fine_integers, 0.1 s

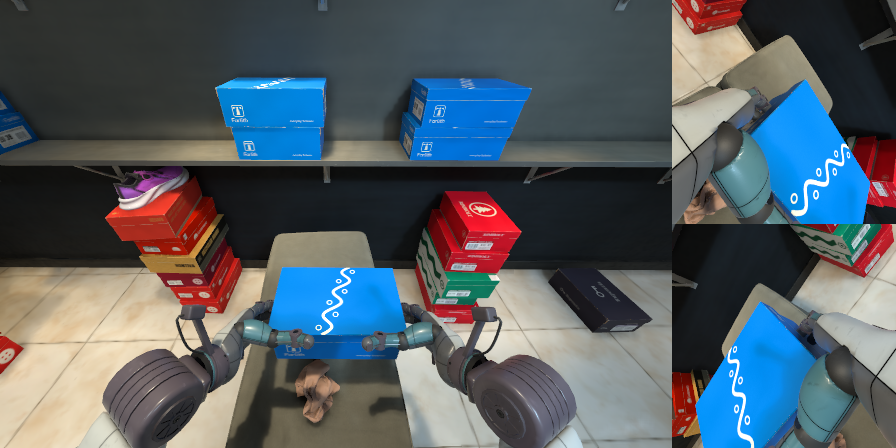R 583 -85 630, 34 89 -29, 68 -45 -58, 119, tips 21 -44 130, 30 159 131, 6 160 131. L 587 81 633, 35 -89 -30, -69 -46 56, 119, tips 21 44 130, 30 -159 131, 6 -161 131. Base. Head 0 38. Camera 306 0 1106, 79 0 -62, 0 -100 0
58336,-8549,62984,-18926,-5362,-8706,11900,2124,-4443,12998,3009,15894,13071,592,16039,13124,58689,8077,63271,18980,-5507,8846,11900,2141,4385,13035,3018,-15940,13061,609,-16072,13095,0,0,0,12,6634

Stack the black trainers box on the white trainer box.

58046,-6477,63199,-17792,-5841,-8246,11900,2125,-4443,12997,3110,14492,13876,774,13158,14288,58245,5881,63475,17843,-5971,8341,11900,2093,4408,12991,3035,-14459,13914,672,-13219,14201,345,2673,-4,12,6638
